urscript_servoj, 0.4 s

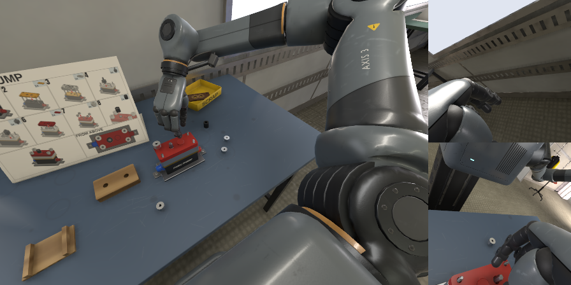R joints 113 72 -116 96 -26 80 72, 453 -132 975, 0 0 -100, -68 74 0, 16, tips 16 24 123, 26 69 125, 6 44 75, -13 40 66. L joints -35 59 64 135 61 -101 45, 313 566 1011, 0 1 -100, -70 -71 -1, 96, tips 17 13 122, 29 -106 123, 6 -107 125, -18 -107 121. Torso joints 532. Base. Camera 118 -41 1285, 57 -35 -74, -52 -85 0
servoj([1.9791, 1.2569, -2.0288, 1.6786, -0.4550, 1.4028, 1.2631]) # right
rq_move(212) # right
set_thumb([0.016, 0.024, 0.123]) # right
set_index([0.026, 0.069, 0.125]) # right
set_middle([0.006, 0.044, 0.075]) # right
set_ring([-0.013, 0.040, 0.066]) # right
servoj([-0.6162, 1.0370, 1.1248, 2.3480, 1.0573, -1.7624, 0.7782]) # left
rq_move(0) # left
set_thumb([0.017, 0.013, 0.122]) # left
set_index([0.029, -0.106, 0.123]) # left
set_middle([0.006, -0.107, 0.125]) # left
set_ring([-0.018, -0.107, 0.121]) # left
set_torso([0.532])
set_base([0.000, 0.000, 0.0000])

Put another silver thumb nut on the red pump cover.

servoj([1.9785, 1.1891, -2.0030, 1.6311, -0.7530, 1.8288, 0.5328]) # right
set_thumb([0.017, 0.024, 0.123]) # right
set_index([0.025, 0.069, 0.125]) # right
set_middle([0.006, 0.044, 0.074]) # right
servoj([-0.6169, 1.0358, 1.1243, 2.3490, 1.0565, -1.7620, 0.7781]) # left
